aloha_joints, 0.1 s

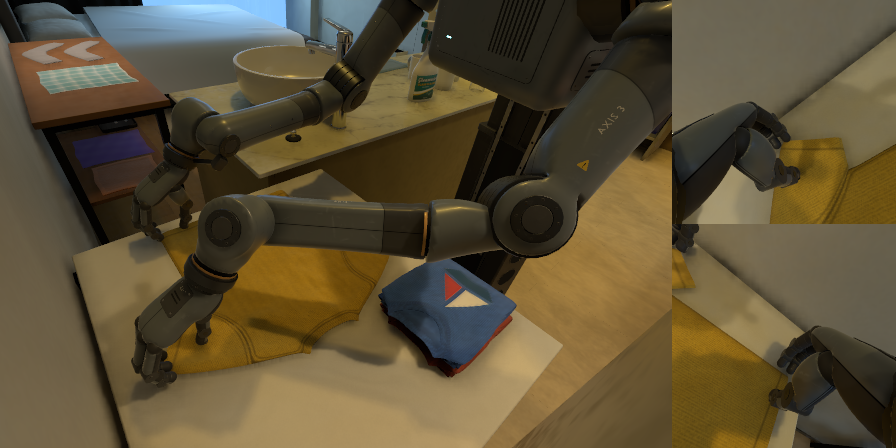R joints 23 15 -22 75 15 -56 13, 658 -174 809, -1 0 -100, 98 21 -1, 34, tips 17 22 123, 26 72 124, 6 72 124, -15 72 121. L joints 33 12 -39 65 -2 -62 60, 673 108 807, 0 0 -100, -97 -23 0, 38, tips 17 -19 124, 26 -74 124, 6 -74 125, -15 -75 121. Torso joints 720. Base. Camera 615 430 1274, -38 -67 -64, -89 45 6
[0.569, 0.215, -0.680, 1.132, -0.032, -1.075, 1.050, 0.40, 0.017, -0.019, 0.124, 0.026, -0.074, 0.124, 0.006, -0.074, 0.125, -0.015, -0.075, 0.121, 0.410, 0.267, -0.378, 1.315, 0.266, -0.970, 0.229, 0.35, 0.017, 0.022, 0.123, 0.026, 0.072, 0.124, 0.006, 0.072, 0.124, -0.015, 0.072, 0.121, 0.720, 0.000, 0.000, 0.000]

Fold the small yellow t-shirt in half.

[0.577, 0.214, -0.696, 1.114, -0.027, -1.063, 1.066, 0.41, 0.017, -0.019, 0.124, 0.026, -0.075, 0.124, 0.006, -0.075, 0.125, -0.015, -0.075, 0.121, 0.414, 0.266, -0.378, 1.298, 0.275, -0.965, 0.224, 0.35, 0.017, 0.021, 0.123, 0.026, 0.072, 0.125, 0.006, 0.072, 0.124, -0.015, 0.072, 0.121, 0.720, 0.000, 0.000, 0.000]
